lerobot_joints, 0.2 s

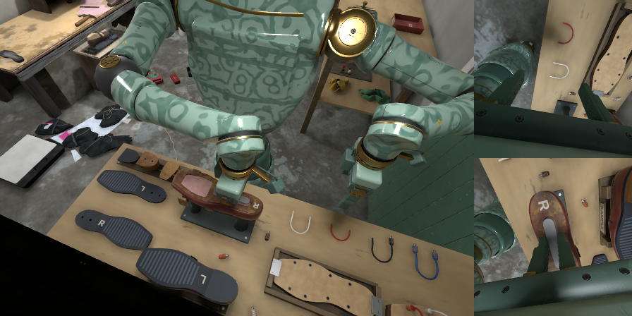R joints 92 -4 -87 78 121 -112 30, 440 94 992, 0 0 -100, 100 -3 0, 15. L joints 46 78 -36 134 129 -123 3, 336 340 1006, 0 0 -100, 100 -2 0, 88. Torso joints 340. Base. Camera 686 163 1498, -56 -16 -81, -32 95 3
{"right_j1.pos": 91.5, "right_j2.pos": -4.4, "right_j3.pos": -87.1, "right_j4.pos": 77.7, "right_j5.pos": 120.8, "right_j6.pos": -112.1, "right_j7.pos": 30.4, "right_grip.pos": 14, "left_j1.pos": 46.3, "left_j2.pos": 77.5, "left_j3.pos": -36.3, "left_j4.pos": 133.8, "left_j5.pos": 128.5, "left_j6.pos": -123.4, "left_j7.pos": 3.1, "left_grip.pos": 80, "t1.pos": 340.2, "forward.pos": 0.0, "left.pos": 0.0, "turn_left.pos": 0.0}

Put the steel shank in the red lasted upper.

{"right_j1.pos": 91.0, "right_j2.pos": -4.7, "right_j3.pos": -87.3, "right_j4.pos": 77.2, "right_j5.pos": 120.3, "right_j6.pos": -112.0, "right_j7.pos": 29.9, "right_grip.pos": 11, "left_j1.pos": 46.3, "left_j2.pos": 77.5, "left_j3.pos": -36.3, "left_j4.pos": 133.9, "left_j5.pos": 128.5, "left_j6.pos": -123.4, "left_j7.pos": 3.1, "left_grip.pos": 80, "t1.pos": 340.2, "forward.pos": 0.2, "left.pos": 0.1, "turn_left.pos": 0.0}
